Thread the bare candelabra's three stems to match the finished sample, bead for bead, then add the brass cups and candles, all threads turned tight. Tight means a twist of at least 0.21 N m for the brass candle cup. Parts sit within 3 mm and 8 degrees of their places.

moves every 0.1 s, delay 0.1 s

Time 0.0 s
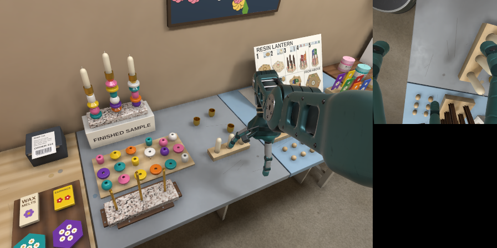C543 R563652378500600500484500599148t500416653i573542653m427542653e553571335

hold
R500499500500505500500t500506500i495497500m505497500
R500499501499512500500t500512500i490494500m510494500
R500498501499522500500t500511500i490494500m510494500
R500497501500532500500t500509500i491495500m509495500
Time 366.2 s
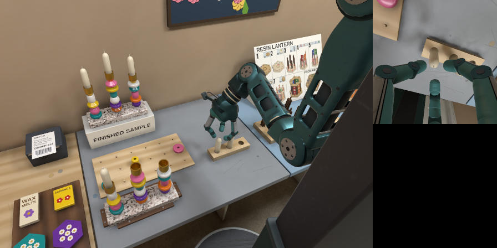C543 R536653399501600500597499526032t500476652i521512652m479512652e573603342

hold
hold
R498509500
R497517500
R498521500
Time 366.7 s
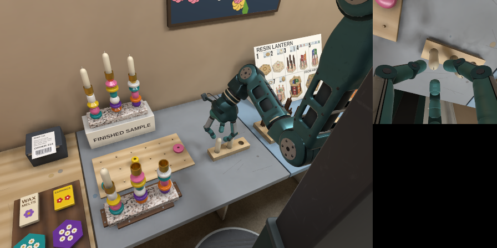C543 R535656400501600500597499526032t500476652i521512652m479512652e573603342

R499520500
R499516500
R500510500
hold
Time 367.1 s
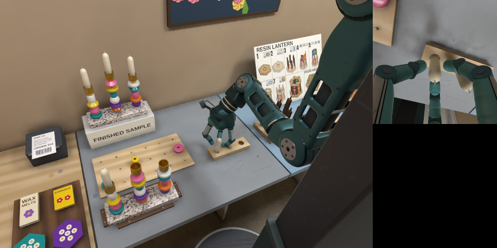C543 R535663400501600500597499526032t500476652i521512652m479512652e573603342

hold
R500500500
hold
Rt500502500i498499500m502499500
Rt500504500i496498500m504498500
hold
Rt500504500i496498500m504498500
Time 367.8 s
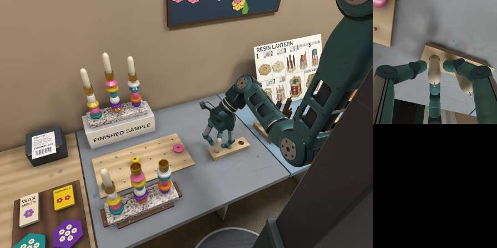C543 R535663400501600500597499526027t500478652i519511652m481511652e573603342

Rt500504500i496498500m504498500
Ri496498500m504498500
Ri497498499m503498499
Rt500509496i487492493m513492493
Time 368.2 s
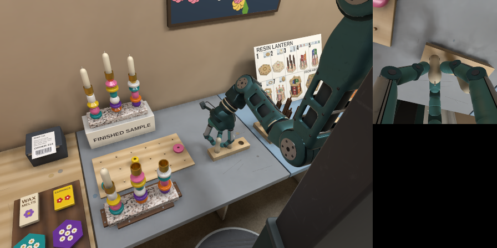C543 R535663400501600500597499526019t500482652i515509653m484509652e573603342

R500498500t500515492i481489488m519489488
R500490500t500513493i483490490m517490490
R499480499t500512494i485491491m515491491
R494470494i486492492
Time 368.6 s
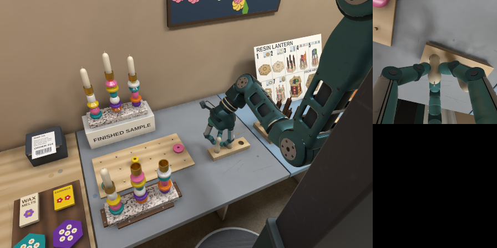C543 R535659400501600500597499526015t500484651i513508651m486508651e573603342

R488464487500499500500t500511495
R479465477500498500500t500512494i485491491m516491491
R471469469500498500500t500514493i482490489m518489489
R467472466499497500500t500516491i480488487m520488487
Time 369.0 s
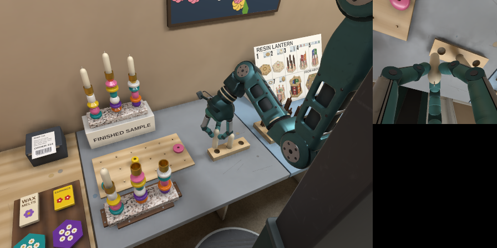C543 R528646393501600501596499528015t500484651i513508651m486508651e574603340

R466472466499497500500m520488487
R466472466499497500500
R467472467m520488487
R467472466500498501500i480488486m521487486
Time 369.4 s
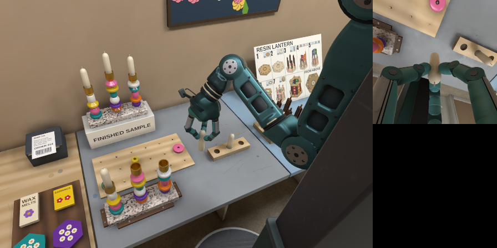C543 R514635379501600501595498532015t500484651i513508651m486508651e572603343

R466472466500497501500t500516491i479488486m521487486
R466472465499497500500t500517491m521487486
R467473466499497500500m521487486
R470476469
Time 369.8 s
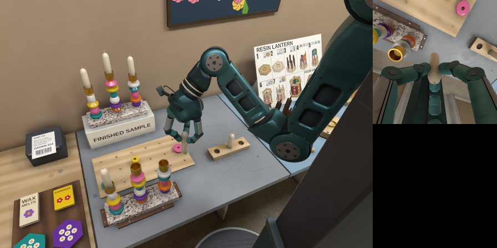C543 R497621363501600501593498536015t500484651i513508651m486508651e562603348

R474479473499498501500
R481485480
R488490488500499500500
R494495494500499500500
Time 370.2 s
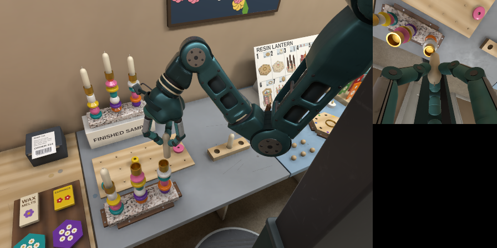C543 R489615355501600501593499537015t500484651i513508651m486508651e552601348

hold
hold
hold
R500506500
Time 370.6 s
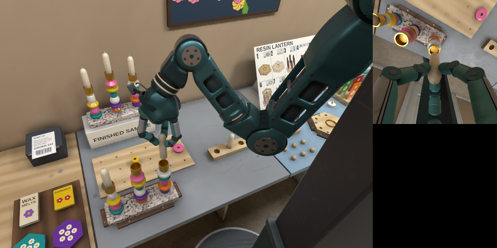C543 R488614354501600501593499538015t500484651i513508651m486508651e551601348

R499512500
R499514501
R499513501i480487487m521486486
R500512500i480487487m521486486
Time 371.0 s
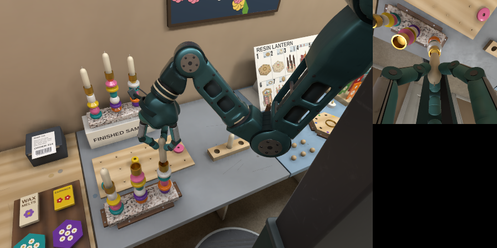C543 R487620354501600501592499538015t500484651i513508651m486508651e554601348

R500510500i480487487m521486486
R500509500i480487487m521486486
R500509500i480487487m520486486
R500509500i480487487m520486486
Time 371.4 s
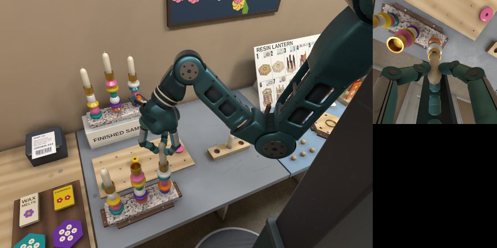C543 R487624354501600501593499538015t500484651i513508651m486508651e557602347

R500509500i480487487m520486486
R500507500i480487487m520486486
R500504500i480487487m520486486
Ri480487487m520486486
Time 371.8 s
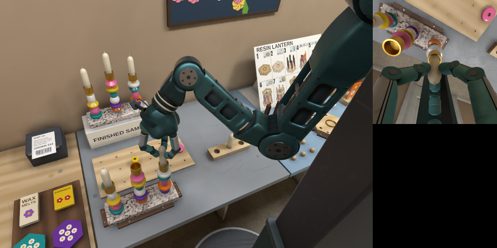C543 R487627354501600501593499538015t500484651i513508651m486508651e558602347

Ri480487487m520486486
R500501500i480487487m520486486
Ri480487487m520486486
Rt500513493i485490490m516489490
Rt500504498i495496497m506496497
R500500500t500499500i501500500m499500500
R500499500t500499500
R500497500t500498500i501501500m499501500
R500490500t500498500i502501500m498501500
R501481501t500496500i505503500m496503500
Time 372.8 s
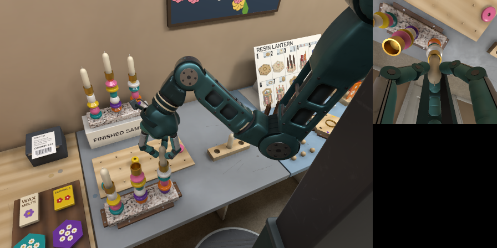C543 R487625354501600501592499538020t500481651i516509652m484509652e558602347

R507472507500501500500t500495500i505503500m495503500
R515470514500503500500t500496501i504503501
R526486524500505500500m497502501
R535507532500506499500t500499501
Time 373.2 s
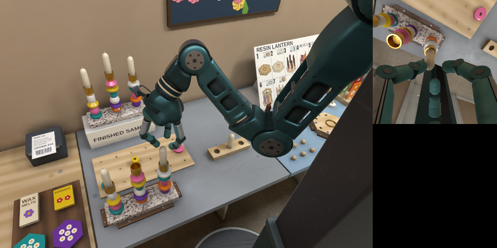C543 R492615358500600501594500535030t500476652i520512652m480512652e556602349

R539521535500506499500
R539525534500506500500
R538527533500506500500i501500500
R537528533500506499500
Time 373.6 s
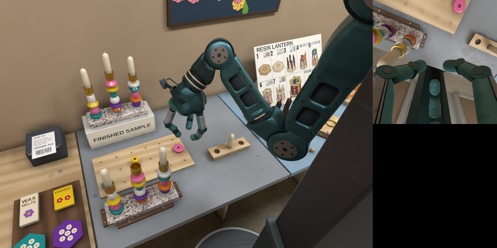C543 R508623372500600500596500527032t500476653i521512652m479512653e571603344

R536528533501506499500
R537528533501506499500
R537527533501506499500
R537527534501506500500
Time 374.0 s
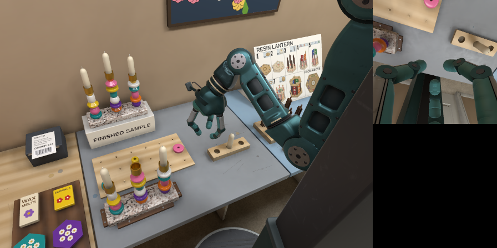C543 R524635385500600499598500518033t500476653i521512652m479512653e575603338

R537527534501506500500
R537527534501506499500
R533525531501505499500
R528522527501504499500
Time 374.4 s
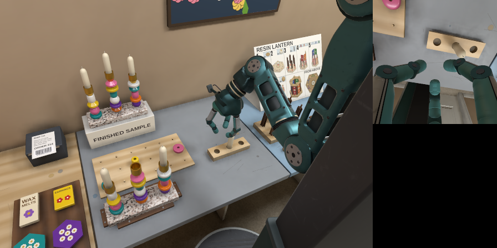C543 R540646398500600500600500509033t500476653i521512652m479512653e573603339

R521516519500503499500
R514511512500502499500
R506506506501501499500
R502502502
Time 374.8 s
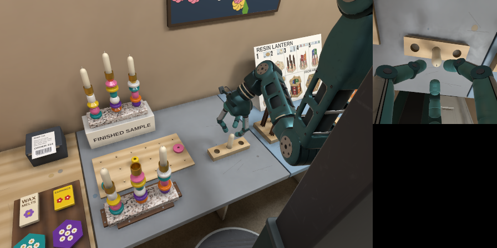C543 R548653405500600499600500506033t500476653i521512652m479512653e572603341

hold
hold
R498509500
R497518500
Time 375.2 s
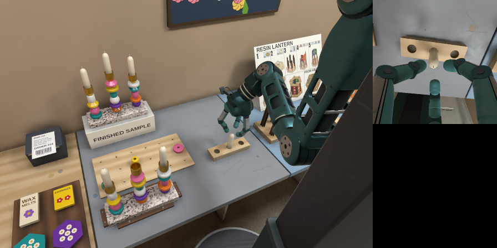C543 R548653406501600500600499505033t500476653i521512652m479512653e572603341

R498522499
R499520500
R500515500
R500509500
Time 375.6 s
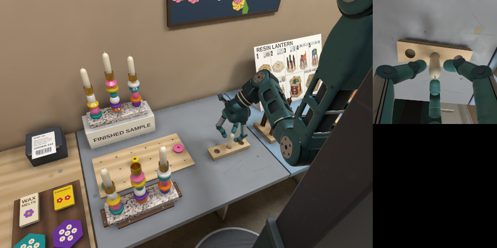C543 R548662406501600500600499505033t500476653i521512652m479512653e573603341

R500504500
hold
R500500500
hold
Rt500503500i498499500m503499500
Rt500505500i496497500m504497500
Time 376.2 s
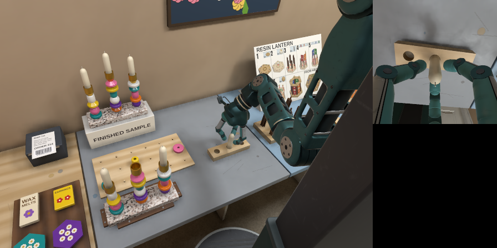C543 R548663406501600500600499505031t500477653i521512652m479512653e573603341

Rt500505500
Rt500505500i496497500m505497500
Rt500504500i495497500m505497500
Rt500506497i492496496m508495496
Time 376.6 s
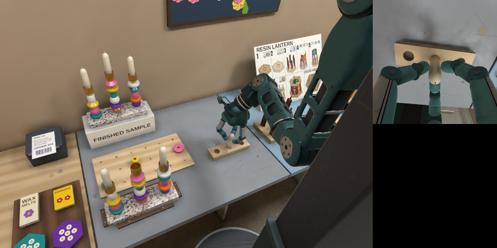C543 R548663406501600500600499505019t500483653i516509653m485509653e573603341

Rt500502500i498499500m502499500
Rt500504498i495497497m506497497
Rt500509496i489493494m512493494
Rt500514493i482490490m518489489
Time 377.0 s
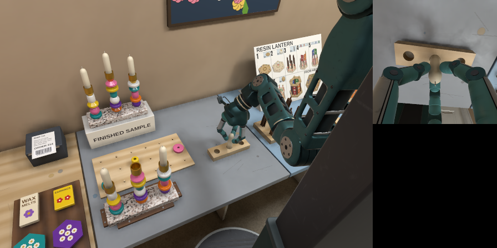C543 R548663406501600500600499505016t500484652i514508652m486508652e573603341

R500498500t500512494i484491491m516491491
R500490500i485492492
R499480499t500511495m515491492
R494471495500499500500i486492493
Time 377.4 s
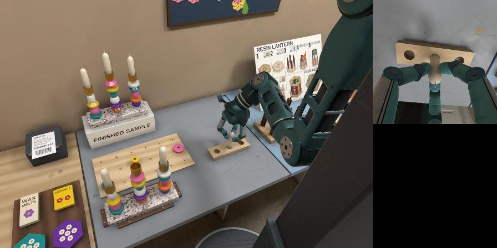C543 R548659405501600500600499505015t500484652i514508652m486508652e573603341

R487466489500497500500
R476469480499495500500m514492492
R467474473499494500500
R463477470500493500500t500510496i488493494m513492493
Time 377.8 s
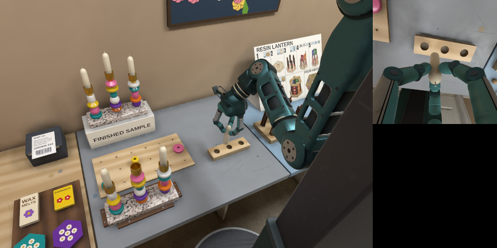C543 R538646398501600500599499512015t500484652i514508652m486508652e574603339

R463477469500493500500t500509496
R462477469499493500500m512493493
R462478469499493501500t500508496i489494494m511493494
R462478470499493501500i490494495
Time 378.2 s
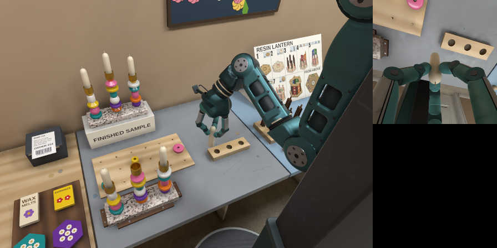C543 R522637386502600501598498522016t500484652i514508652m486508652e575603340

R462478470499494501500t500507497m510494495
R462477470500494501500i491495495
R462477470500495501500
R460479472499501500500
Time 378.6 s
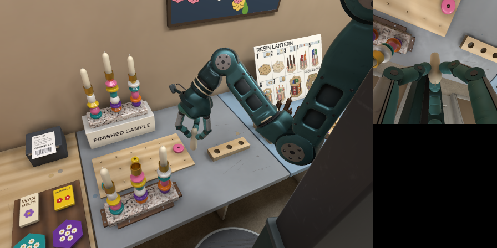C543 R506627373501600501595499530016t500484652i514508652m486508652e569603346

R458481476499504500500
R455485484499499501500
R454488490499491501500
R453488489500489500500
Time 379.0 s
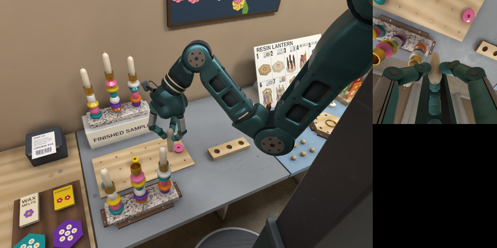C543 R487621366501600500595499533016t500484652i514508652m486508652e553601351

R457486482500490500500
R474482471500491501500
R491479462499491501500
R496479463500492501500
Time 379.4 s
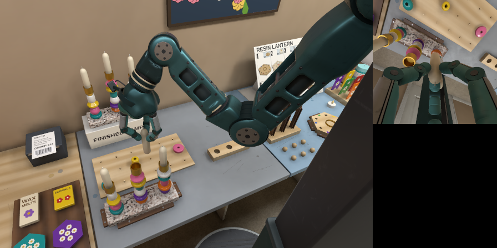C543 R475614356502600501589498545016t500484652i514508652m486508652e540597351

R492482469500494501500
R489487479499496500500
R488492488499497500500
R492496495
